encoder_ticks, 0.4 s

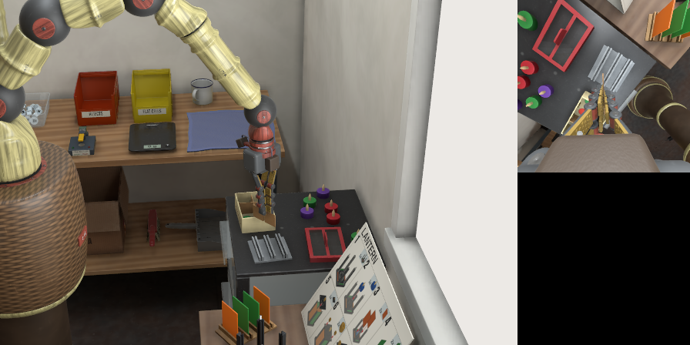R joints -16 36 29 80 -4 33 59, 649 167 107, 4 -3 -100, -64 -77 0, 1. Torso joints 414. Camera 864 -1671 1255, -11 86 -49, 99 12 0
1866,2462,2375,2955,2002,2424,2723,1,414

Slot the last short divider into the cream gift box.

1837,2447,2385,2974,1993,2389,2567,0,414
